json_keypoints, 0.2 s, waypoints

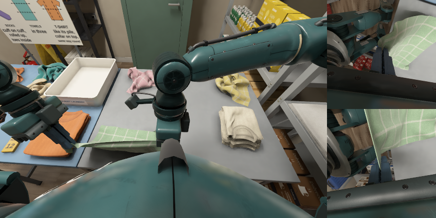R 247 1 1007, -26 0 -96, 96 0 -26, 2. L 248 274 1005, -26 -35 -90, 97 -5 -26, 2. Base. Head 3 51. Camera 105 4 1350, 63 3 -78, 5 -100 0
{"right": {"points": [278.9, 1.3, 1122.5, 236.7, 0.7, 1009.6, 257.9, 0.8, 1003.8]}, "left": {"points": [278.6, 316.0, 1113.6, 258.6, 273.9, 1002.5, 236.9, 275.0, 1008.3]}, "base": [0.0, 0.0, 0.000], "head": [0.052, 0.892]}

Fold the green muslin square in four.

{"right": {"points": [287.4, 0.8, 1134.2, 248.0, -0.1, 1020.4, 267.8, 0.0, 1015.3]}, "left": {"points": [286.6, 316.9, 1125.2, 267.6, 275.9, 1013.5, 246.8, 276.8, 1018.8]}, "base": [-0.1, 0.0, 0.000]}
